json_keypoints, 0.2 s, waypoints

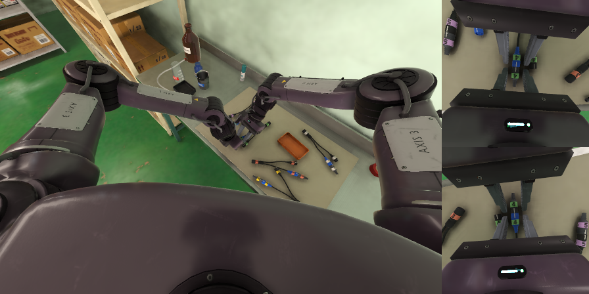R 489 -32 17, -35 33 -88, 69 72 -1, 32. L 463 -8 17, 29 -27 -92, -68 -73 0, 32. Base. Camera 119 10 628, 45 7 -89, 15 -99 0
{"right": {"points": [531.1, -71.6, 122.6, 471.3, -51.1, 17.3, 507.5, -13.6, 16.9]}, "left": {"points": [428.1, 24.8, 126.5, 445.5, -26.9, 16.6, 480.9, 10.8, 16.6]}, "base": [0.0, 0.0, 0.000]}

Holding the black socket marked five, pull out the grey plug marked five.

{"right": {"points": [535.3, -68.2, 148.3, 475.5, -47.6, 43.1, 511.7, -10.2, 42.7]}, "left": {"points": [431.3, 30.3, 152.2, 448.8, -21.6, 42.3, 484.3, 16.1, 42.4]}}
